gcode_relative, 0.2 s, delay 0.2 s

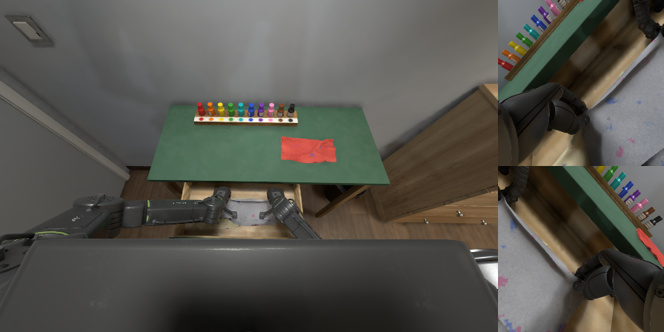R 359 -97 707, 0 0 -100, 99 13 0, 0, tips 14 36 103, 20 47 105, 5 46 105, -9 36 47, -18 35 43. L 363 100 710, 0 0 -100, -99 17 0, 0, tips 15 -36 102, 20 -48 105, 5 -47 104, -8 -36 47, -18 -35 43. Base. Head 0 62. Camera 116 1 1493, 47 0 -88, 0 -100 0

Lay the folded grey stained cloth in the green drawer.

T1 G91 G1 X-0.1 Y-5.9 Z-0.4
T2 G91 G1 X0.4 Y-6.6 Z-0.2
